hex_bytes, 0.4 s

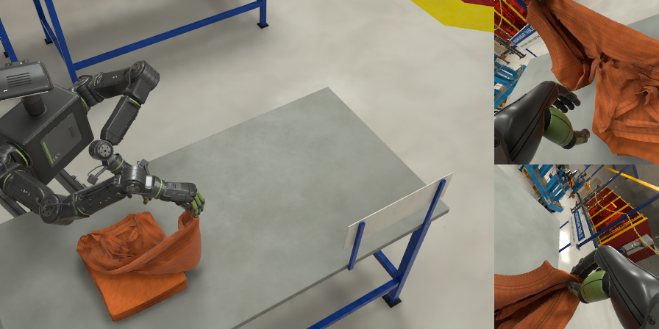R -178 1385 982, 33 93 -16, 93 -29 22, 2, tips 16 38 124, 22 55 126, 4 55 125, -12 48 122, -28 50 109. L -398 1535 1138, 0 100 0, -94 0 34, 47, tips 15 -16 124, 21 -78 126, 4 -78 125, -12 -78 121, -28 -80 110. Base. Camera 1721, -1 77 64, 100 1 0

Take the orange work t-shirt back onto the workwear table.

800800800800800800FFF8008008008008008008008008008008008008008008007E07E38018168227D57BE7FF8168008007E98008007E88007FF7D88007FF7E5801800800800
